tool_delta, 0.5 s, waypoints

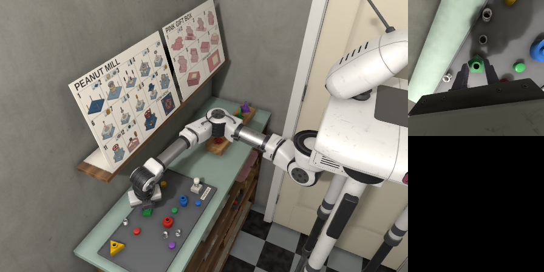R -211 966 738, -9 97 25, 94 0 34, 35. Base. Camera 1015, 1 64 77, 100 -1 0

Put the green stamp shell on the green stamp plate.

R499500501500500499465 B500500500
